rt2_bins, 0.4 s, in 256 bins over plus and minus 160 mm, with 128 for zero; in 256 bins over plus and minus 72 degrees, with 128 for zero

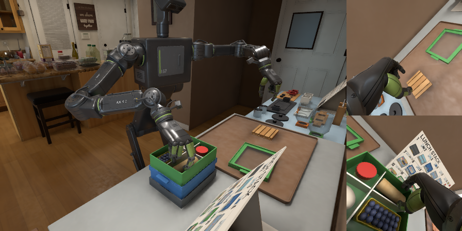R 529 -265 132, 17 -13 -98, 97 21 14, 37, tips 15 21 124, 23 74 125, 6 74 125, -10 43 56, -22 42 51. L 449 352 216, -7 -1 -100, -100 1 7, 29, tips 15 -16 124, 15 -77 125, 6 -44 74, -10 -40 66, -22 -39 60. Base. Camera 917 -572 512, -74 53 -40, 58 81 0

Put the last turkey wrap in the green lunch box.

0 127 128 143 128 128 128 136 128 127 128 128 128 128 128 128 128 128 128 128 128 128 128 128 128 128 128 128 128 179 128 128 128 128 128 128 128 128 128 128 128 128 128 128 128 128 128 128
